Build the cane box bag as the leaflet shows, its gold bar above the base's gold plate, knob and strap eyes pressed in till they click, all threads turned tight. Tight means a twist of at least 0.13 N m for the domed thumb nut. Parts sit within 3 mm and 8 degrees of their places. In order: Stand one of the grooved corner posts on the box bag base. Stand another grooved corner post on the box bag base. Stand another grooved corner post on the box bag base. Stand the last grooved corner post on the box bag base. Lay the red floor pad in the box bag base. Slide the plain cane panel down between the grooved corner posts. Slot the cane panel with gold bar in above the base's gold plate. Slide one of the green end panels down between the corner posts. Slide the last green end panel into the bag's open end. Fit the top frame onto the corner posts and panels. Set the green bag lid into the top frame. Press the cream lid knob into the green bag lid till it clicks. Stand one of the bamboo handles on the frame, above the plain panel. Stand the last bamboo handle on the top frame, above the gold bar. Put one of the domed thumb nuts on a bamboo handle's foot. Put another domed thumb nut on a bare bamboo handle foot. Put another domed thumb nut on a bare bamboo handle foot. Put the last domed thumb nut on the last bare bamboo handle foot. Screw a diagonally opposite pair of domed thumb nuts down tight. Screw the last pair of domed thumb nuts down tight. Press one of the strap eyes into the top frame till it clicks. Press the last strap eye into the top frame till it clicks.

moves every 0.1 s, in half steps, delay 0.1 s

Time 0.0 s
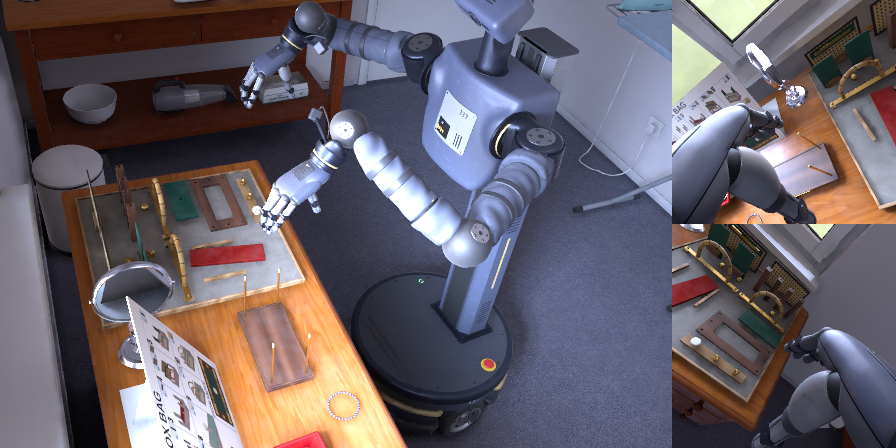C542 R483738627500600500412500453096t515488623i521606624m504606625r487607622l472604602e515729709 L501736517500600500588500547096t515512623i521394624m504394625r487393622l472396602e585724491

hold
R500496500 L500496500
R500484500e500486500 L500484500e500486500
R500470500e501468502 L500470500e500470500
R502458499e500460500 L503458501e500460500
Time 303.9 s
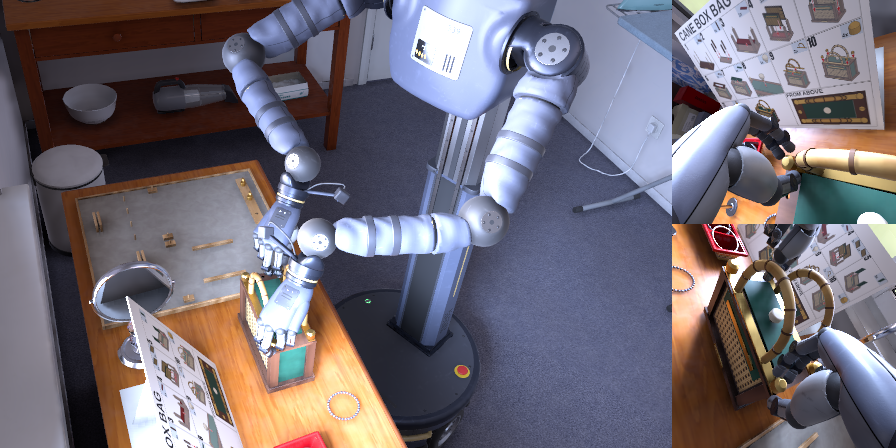C542 R497765509500600500456500410021t514529625i524564625m506565625r490540566l478539559e470693599 L498765459500600500552500586020t515471624i523435625m506435625r490460566l478461560e590710492

hold
R500500500500498500500t501503499m500499500 L500500500500498500500t500499500i500502500m500502500
R500500500500496500500t501506499i500496500m500495500 L501500502500496500500t500496500i500505500m500505500
Rt500505500 Li500505500m500505500
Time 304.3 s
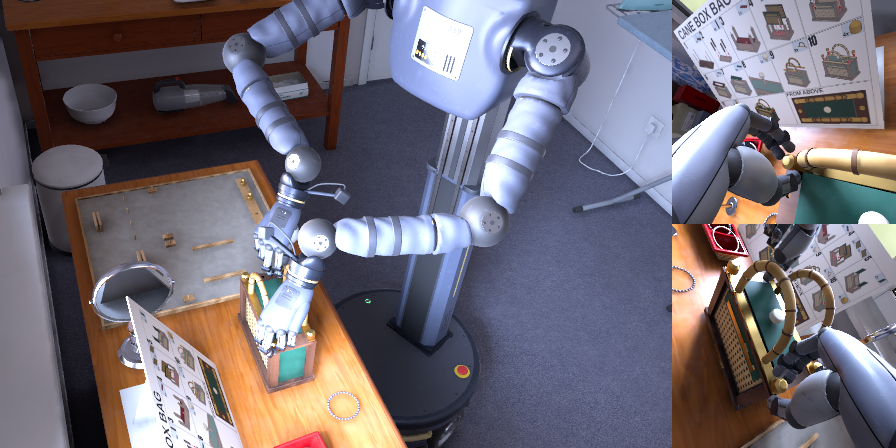C542 R498765509500600500457500410019t515530624i524564625m506564625r490540566l478539559e469693599 L498765459500600501551499586019t515470624i523436625m506437625r490460566l478461560e590710492

Ri500496500m500495500 L500500500t500496500i500505500m500505500
Rt500503500i500496500m500501500 Lt500497501m500500499
R501500502500508500500t500499500i500496500 L501500502500508500500t500499499i500501499m500501499
R501500502500540500500t500502499i499500500m500498499 L501500502500546500500t501495498i500503499m500503499r500500499l501499499
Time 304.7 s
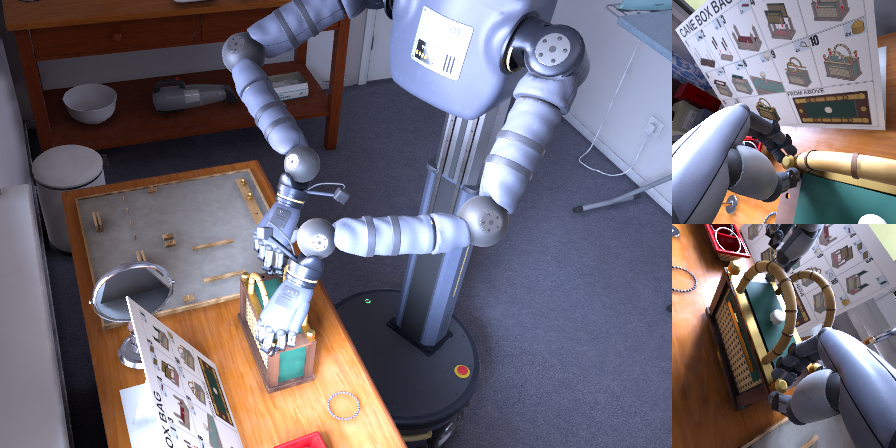C542 R497765509500600500457500410012t515534625i524560626m506562626r490540566l478539559e470694599 L497765459500600501551499586012t515467625i524440626m506439625r490460566l478461560e591710492

R500500500500572500500t501506498i499498499m500495498r500500499l501500499e537540469 L500500500500584500500t501493497i499504498m500505498r500500497l501500497
R502502499501578502500t501508498m500494499r500500497l501500497 L502498499501594502500t500493498l501500497
R502500499501568502500t501508498i499496498m500495498 L504498498501586502500t499492498i499505499r500500497l501500497
R501500502500562500500t501509498m500494498r500500497l500500497 L502498499501580502500t499491497i499506498m500505498r500500497l501500497
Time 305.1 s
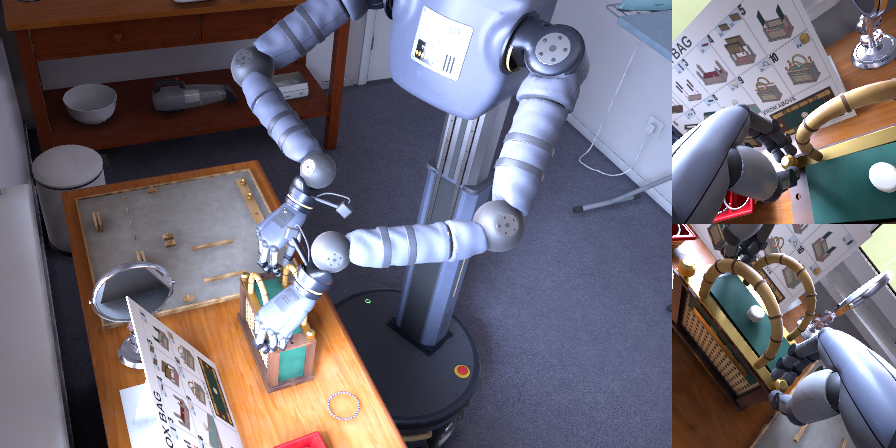C542 R498765509500600500420500440011t515535624i524560625m506561626r491540564l479540557e478702592 L498765459501600500589499545011t516466624i524440625m506440625r490460563l479461557e597705484

R501500502500558500500t501510497i499496498m500493497r500500497e539520464 L500498500501576502500r500500497e489462474
R501500502501554502500t500507498i499497499m500495498l500500498 L499498498501572502500r500500497l500500498
R501500502501558502500r499500497l500501498 L501498497500568500500r500500497l500500498
R500500500500576500500l500501498 L501498497500564500500l500499498
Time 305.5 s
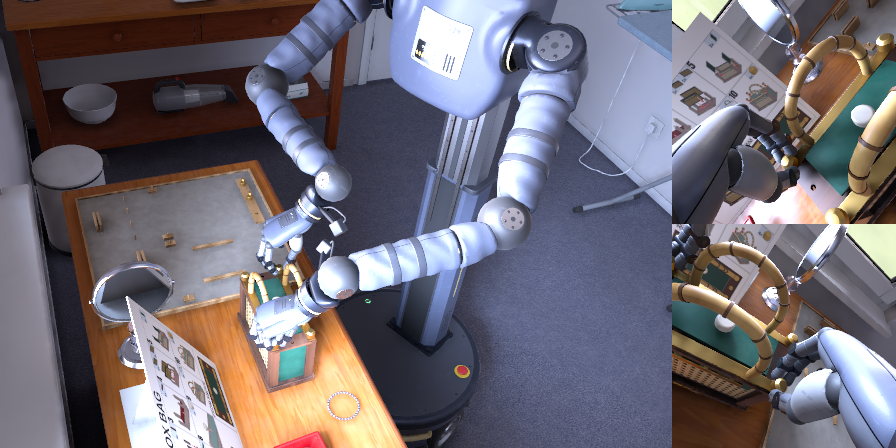C542 R497765509500600500402500480010t515535624i524560625m506561625r491540561l479540555e487707584 L498765459501600500600499491010t516466624i524441625m507441625r490460560l479461554e592699481

R501500502500580500500t500507498i499495499m500494498r500501497l500501498e558516451 L499496498501552502500
R501500502502548499500i500496499m500495498l500501498 L500496500501528502500r500499499l500499499
R503500501503516501500t500508498m500494498r500501498l500501498
Rt500510497i499496499r500501499 L500496500500502500500
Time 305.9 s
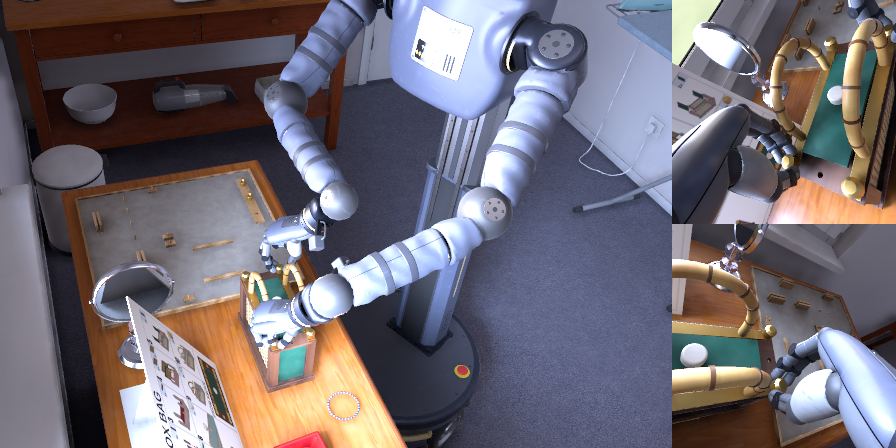C542 R497765508500600500403500524010t515535624i524559625m506561625r490541558l478541552e495709578 L498765459500600500592500462010t516466624i524440625m507441625r491460558l479460552e586697482

Rt500511497i499496499 Lt498491498r499499499l500499499
Rm499493497r499501499 Lt498494498i499505498m500503499
Rt500507498i499497499m499496498r500501499 Lt498496499i499503499m500501500
Rt500501500i500499500m500499500r500499500 L500498500t500499500i500501500r501500500l500501501
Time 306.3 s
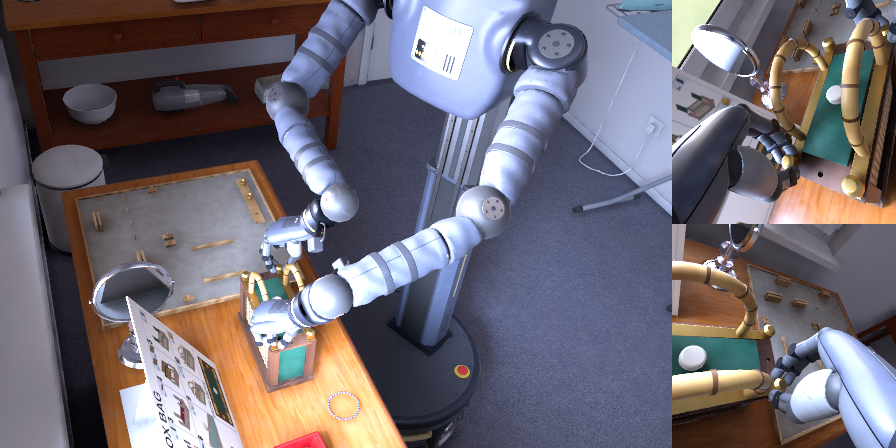C542 R498765508500600500403500524010t516535624i524560625m506561626r490542556l478542551e495709577 L498765459500600500592500461011t516466624i524440625m507441625r490459557l478459551e586697482

R499500503499484498500t500499500i500501500m501501500r500499501 L500498500500492500500t501501500i500499500m500499500r501501501
R499500503499448498500t500497500i500502500m501502500 L500498500500472500500t501502500i500498500m500498500
R500500500500420500500t500496500i500504500m500504500 L503500501499452498500t501502500i500498500m500497500
R500500500498424501500e442478542 L503502503499438498500
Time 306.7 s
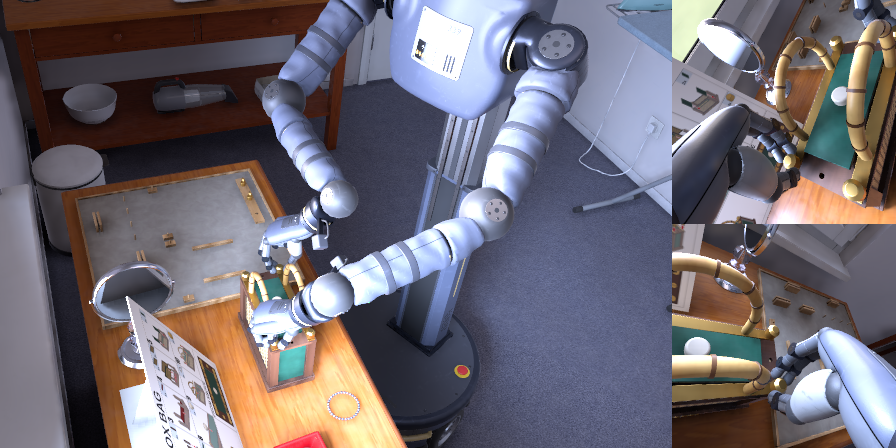C542 R498765509500600500400500499014t516533624i524562625m507563626r490541557l478542551e488707583 L498765458500600500597500475015t516468624i524438625m507439625r491460558l478460552e591699481

R501500502500440500500t500497500r500500501l500500501 L501500502500432500500i500499500m500498500
R501498502500446500500r500500502l500498504 L499500503501428502500t499501500i500499500m500498500r500500502l500500502
R500498500499444498500r500501504l500499503 L499500503501426502500t499501500l501501504
R498500501499442498500r500500504l501499505e460470534 L499500503500424500500t499502500i500499500r499499504l500501503
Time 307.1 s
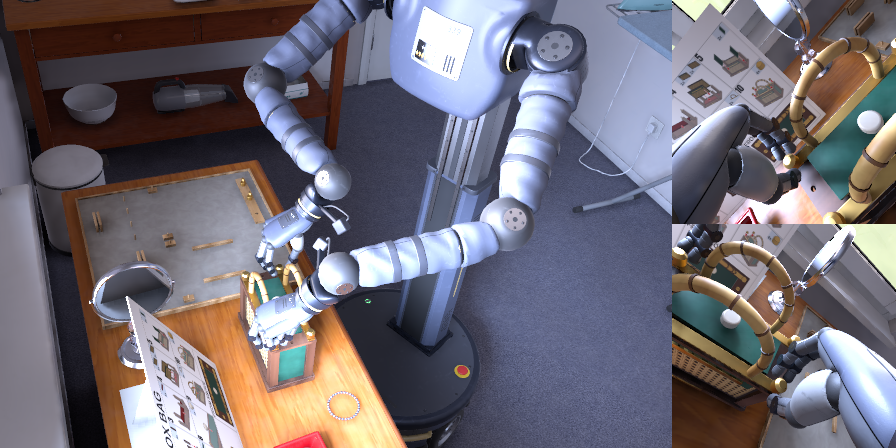C542 R498765509499600500412500453021t516530624i524565626m506565626r490541559l478540554e479703591 L498765459500600500597500526018t516469624i524436625m507436625r491460559l478460553e598702481

R498500501499436498500i499500500 L498500501500418500500r499500504
R500500500499422498500r500500502l500500502 L498500501500406500500r500501503l500500502
R500500500500426500500r500500502l500500502e460460533 L498500501499414498500r500501503
R502498499498458501500i501502500r500500502 L499500498497450499500r500500502
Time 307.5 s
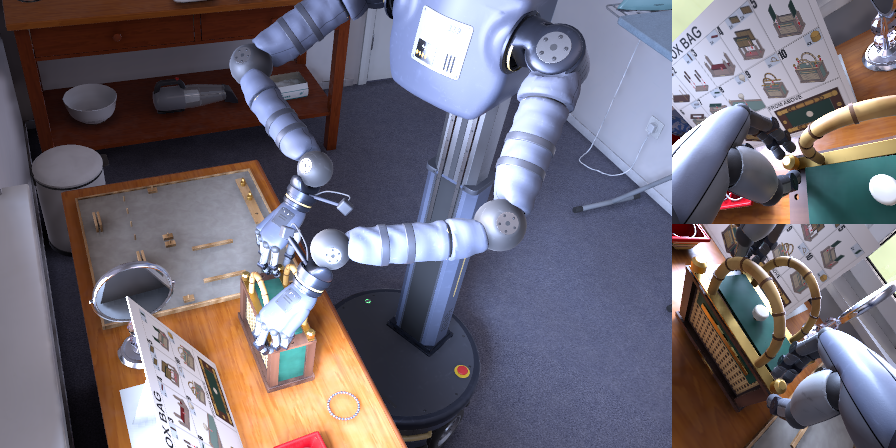C542 R497765509500600500447500415020t516529624i523564625m506565626r490541563l478540557e470695598 L497765459499600501562500578020t516471624i524435625m507436625r490460563l478461557e592708489

Rr500500502 Lr500500502l501500502
Rl501499501 Lm500499500r500499501
Rr500499501 Lr500499501l500500502
Rr500499501 L501500502l500500501
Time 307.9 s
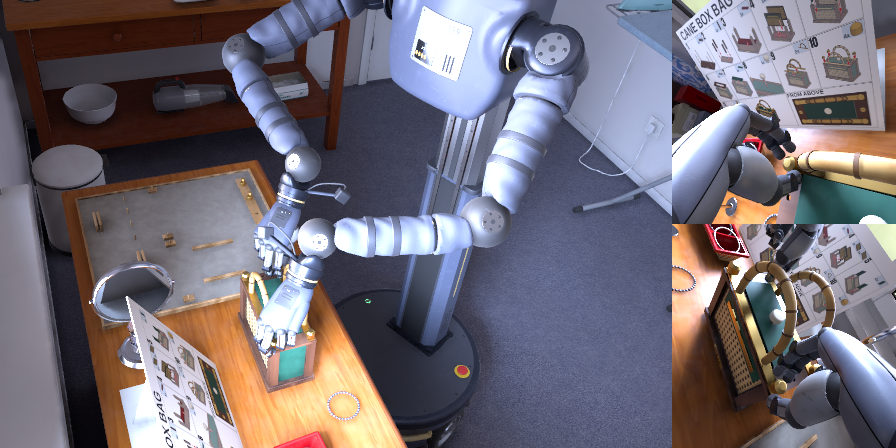C542 R498765509499600500457499410021t516529624i524565625m506565626r490541565l479539559e470694599 L498765459500600500551500586020t516471624i524435625m507435625r490460565l479461559e591709490

Rt499502500i500498500m500496499 Lt499499500i500503500m500503500
Rt499505500i500496500m500494499 L499500503502498499500t499496500i500505500m500505500
R500500500502498499500i500496500m500494500 Li500506500m500505500
R500500500t500505500i500495500m500495500 Lt500496500i500506500m500505500
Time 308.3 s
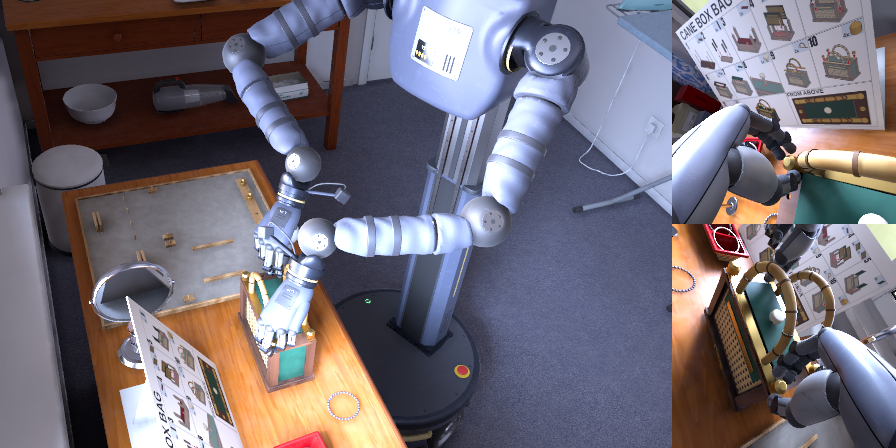C542 R497765509500600500457500410015t515532625i524562625m506561625r490540566l479539560e469693599 L497765459500600500550500586015t515469624i524439626m507439625r490460566l479461559e591709490

R500500500500500500500t501500500i500495500m500501500 Lt500501500m500505500
Ri500495500m500501499 Li499500499m500506500
R500502500500504500500t500503499i499500500m500498499 L501500502500504500500t500496499i499504499m499501499
R500500500500532500500t500508498i499499499m500495499l500500499 L501500502500538500500t501491498i499506498m499503497r500500498l500500498
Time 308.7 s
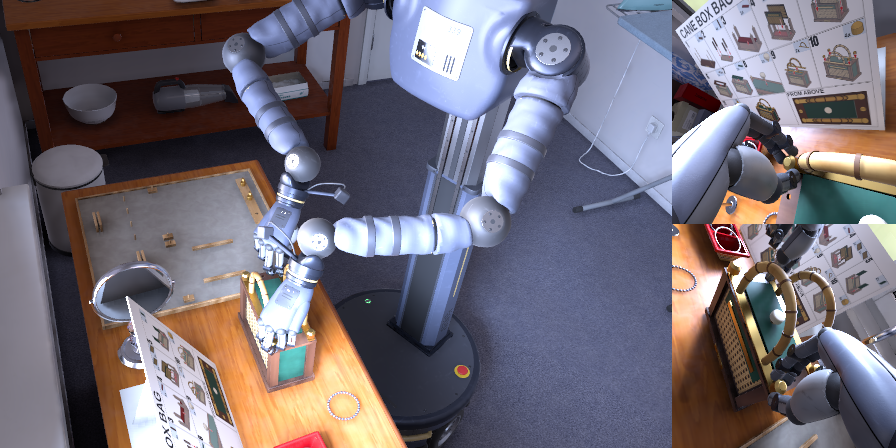C542 R497765509500600500457500410013t515532625i524558626m507561625r490540566l479539560e470694599 L497765459500600500551500586012t515469624i524441626m507443626r490460566l479461559e591709490

R500500500500568500500t500509498i499498499r500500497l500500497e536538472 L501502502500580500500t501489497i499507498m499504497r500500497
R503500501500578500500t500510498i499496499m499495499 L502500499500592500500t501493498l501500497
R502500499500570500500m499495498r500500497l501500497 L502500499501584502500t500492498r500500497
R502500499500562500500t503510497i499495498m500494497r500500497l501501497e540526461 L502500499503578501500t500491498i498507498m500505498r500500497l501499498
